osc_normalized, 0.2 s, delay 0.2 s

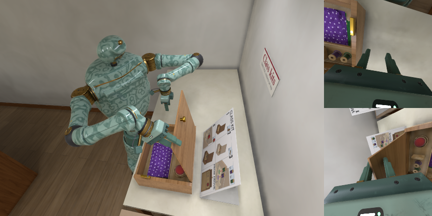R 667 -74 405, 58 46 -67, -53 -41 -74, 31. L 315 162 200, 0 0 -100, -62 79 0, 44. Base. Camera 952 -276 959, -61 37 -70, 63 76 -14

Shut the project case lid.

[-0.197, -0.156, -0.106, -0.009, 0.012, -0.004, 0.58, 0.000, 0.000, 0.000, 0.000, 0.000, 0.000, 0.20, 0.000, 0.000, 0.000]
